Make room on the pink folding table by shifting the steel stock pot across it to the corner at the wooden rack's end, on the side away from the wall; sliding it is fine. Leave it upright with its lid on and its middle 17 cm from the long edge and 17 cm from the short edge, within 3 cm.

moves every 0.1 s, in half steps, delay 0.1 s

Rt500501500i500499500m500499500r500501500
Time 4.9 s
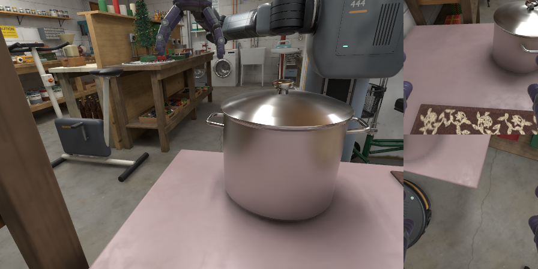C523 R491502417491595469401490499152t522413676i522587676m478587676r478413676e518485530 L611501294411544511518511598151t522588676i522412676m478412676r478588676e718530365

R502500496499506498500t500509500i500491500m500491500r500509500
R502498487498514494500t500512500i500488500m500488500r500512500
R506498479497522490500t500511500i500489500m500489500r500511500
R507500474497528487500t500508499i500490499m500490499r500510499
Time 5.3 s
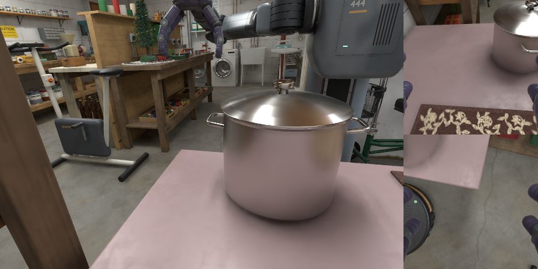C523 R491502414492595469401494509132t522424676i522575676m478575676r478425676e517484529 L611501294411544511518511598151t522588676i522412676m478412676r478588676e718530365

R507500471498530486500t500505500i500489500m500489500r500511500
R508500469497532484500t500505500i500489500m500489500r500511500
R508502469496532485500t500506500i500488500m500488500r500512500
R507502471496532485500t500508500i500489500m500489500r500511500e479494481
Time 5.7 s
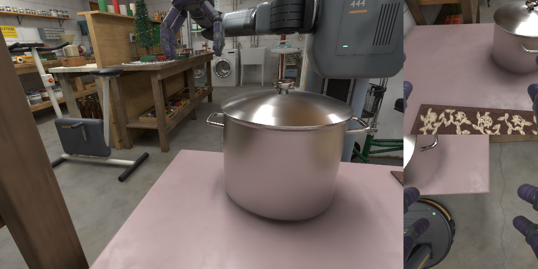C523 R493502408495595468405506532112t522432676i522562676m478562676r478438676e512481525 L611501294411544511518511598151t522588676i522412676m478412676r478588676e718530365

R507502471497532487500t500508500i500489500m500489500r500511500e479496481
R507502471498532486500t500508500i500488500m500488500r500512500e479492478
R507504471497532484500t500509500i500488500m500488500r500512500e483492483
R507504471497532484500t500509500i500489500m500489500r500511500e484492484
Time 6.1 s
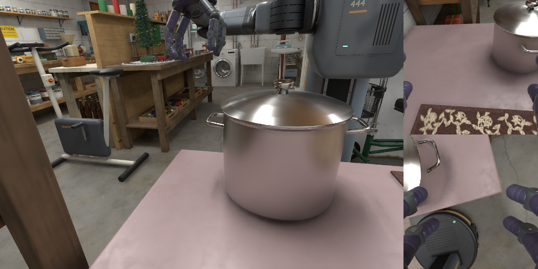C523 R494502402498595468416515552091t522441676i522550676m478550676r478450676e508480521 L611501294411544511518511598151t522588676i522412676m478412676r478588676e718530365

R508506472498532486500t500509500i500495500m500495500r500505500e483492480
R507506471498532486500t500509500i500496500m500496500r500504500e483492480
R507506471498534486500t500511500e485492482
R507508471498534486500t500506499i500488498m500488498r500512498e486492483
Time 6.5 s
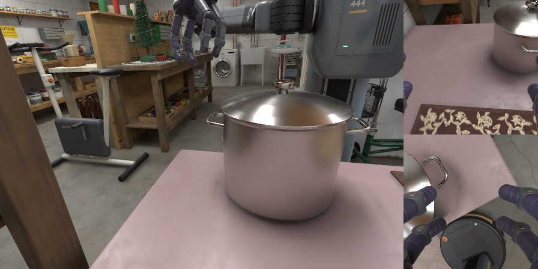C523 R496504395500594467433525570071t522452676i522542676m478542676r478458676e505478517 L611501294411544511518511598151t522588676i522412676m478412676r478588676e718530365

R507510471498532486500t500503500i500499500m500499500r500501500e486496483
R507508471499532483500t500506499i500493499m500493499r500507499e483500477
R508508472499532483500t500502501i500505501m500505501r500495501
R507510474500532484500t500501500
